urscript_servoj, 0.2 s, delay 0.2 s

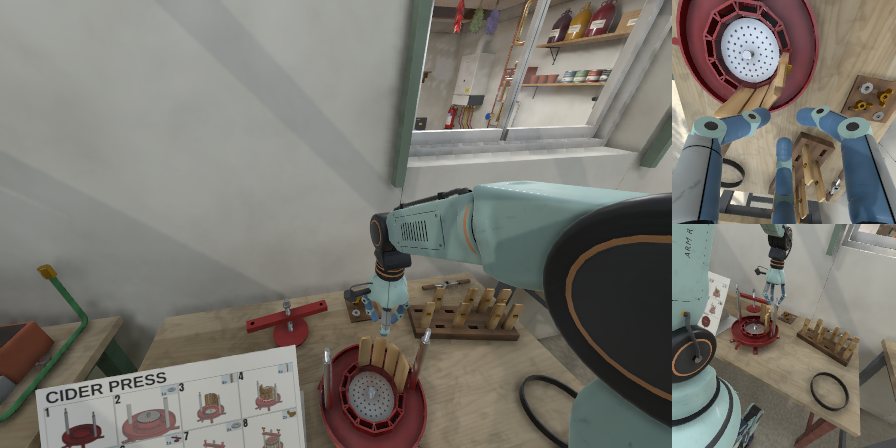R joints -2 6 106 -1 60 24, 406 13 208, -4 -1 -100, 93 -36 -4, 32, tips 0 -24 147, 20 12 146, -20 12 146. Torso joints 199. Base. Camera 66 194 693, 85 -16 -50, -18 -98 0
servoj([-0.0395, 0.1058, 1.8464, -0.0209, 1.0517, 0.4146])
rq_move(198)
set_thumb([0.000, -0.024, 0.147])
set_index([0.020, 0.012, 0.146])
set_middle([-0.020, 0.012, 0.146])
set_torso([0.199])
set_base([0.000, 0.000, 0.0000])

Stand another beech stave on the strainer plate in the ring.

servoj([0.1633, 0.1523, 1.7318, -0.0194, 1.1055, 0.9987])
rq_move(199)
set_index([0.020, 0.011, 0.146])
